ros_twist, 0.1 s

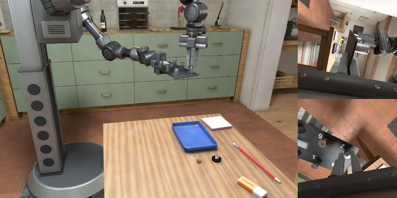R 614 -377 149, 0 1 -100, 82 -58 -1, 17. L 547 -269 107, 26 -97 -1, 0 -1 100, 3. Camera 248 -1312 396, 17 91 -38, 98 -19 0

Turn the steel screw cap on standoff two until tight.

right_twist: {linear: {x: 0.000, y: 0.000, z: 0.000}, angular: {x: 0.01, y: 0.04, z: -2.04}}
right_gripper: {position: 0.000}
left_twist: {linear: {x: 0.000, y: 0.000, z: 0.000}, angular: {x: 0.00, y: 0.00, z: 0.00}}
left_gripper: {position: 0.000}
